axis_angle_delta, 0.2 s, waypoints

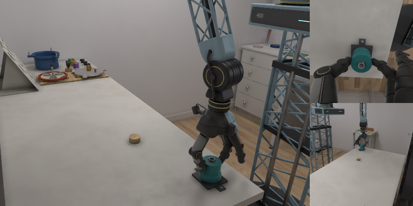R 503 210 65, 0 -1 -100, -99 -16 0, 52, tips 0 -39 176, 30 103 173, 0 37 178, -30 98 176. Base. Camera 925 796 539, -34 -86 -38, -93 36 3

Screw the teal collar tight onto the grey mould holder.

position: -0.2 0.4 0.0; rotation: 0.02 0.00 -1.00 23.0; gripper: 3.7; thumb: 0.0 2.0 -0.6; index: 0.0 -0.2 0.1; middle: 0.0 -3.0 -1.0; ring: 0.0 0.0 0.0
base: 0.0 0.0 0.0
